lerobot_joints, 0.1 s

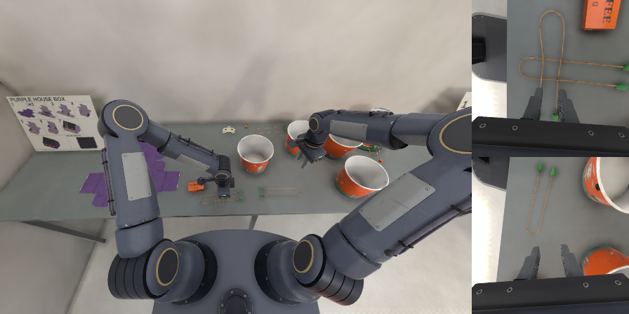R joints 20 25 18 105 -35 55 86, 439 -278 192, 0 0 -100, 93 37 0, 34. L joints 2 57 29 117 -74 45 1, 361 49 50, 0 0 -100, 100 9 0, 25. Torso joints 574. Base. Head 0 54. Camera 46 -1 778, 58 0 -81, 0 -100 0
{"right_j1.pos": 20.5, "right_j2.pos": 24.9, "right_j3.pos": 18.3, "right_j4.pos": 105.3, "right_j5.pos": -34.6, "right_j6.pos": 54.8, "right_j7.pos": 85.9, "right_grip.pos": 31, "left_j1.pos": 1.7, "left_j2.pos": 57.4, "left_j3.pos": 28.6, "left_j4.pos": 117.4, "left_j5.pos": -74.2, "left_j6.pos": 45.0, "left_j7.pos": 1.4, "left_grip.pos": 22, "t1.pos": 574.1, "forward.pos": 0.0, "left.pos": 0.0, "turn_left.pos": 0.0, "pan.pos": -0.1, "tilt.pos": 54.4}

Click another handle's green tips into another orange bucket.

{"right_j1.pos": 20.4, "right_j2.pos": 24.9, "right_j3.pos": 18.3, "right_j4.pos": 105.3, "right_j5.pos": -34.6, "right_j6.pos": 54.8, "right_j7.pos": 86.0, "right_grip.pos": 31, "left_j1.pos": -1.9, "left_j2.pos": 59.5, "left_j3.pos": 29.1, "left_j4.pos": 115.5, "left_j5.pos": -73.4, "left_j6.pos": 45.9, "left_j7.pos": 3.9, "left_grip.pos": 22, "t1.pos": 574.1, "forward.pos": 0.0, "left.pos": 0.0, "turn_left.pos": 0.0, "pan.pos": 0.0, "tilt.pos": 54.4}
